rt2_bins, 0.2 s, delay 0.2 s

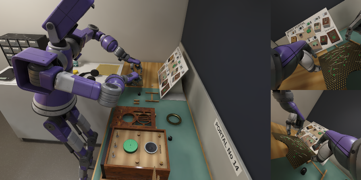R 441 195 1017, 44 40 -80, 64 49 59, 21, tips 13 21 125, 15 69 126, 6 44 74, -10 40 66. L 435 350 1009, 27 -12 -96, -96 -9 -26, 21, tips 14 -20 125, 16 -70 126, 6 -43 74, -10 -40 66. Base. Camera 476 -774 1641, -4 81 -58, 100 7 2

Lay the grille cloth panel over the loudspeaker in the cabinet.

0 138 103 145 127 127 126 243 128 129 128 128 128 128 128 128 128 128 128 128 139 104 145 129 129 127 213 128 128 128 128 128 128 128 128 128 128 128 128 128 128 128
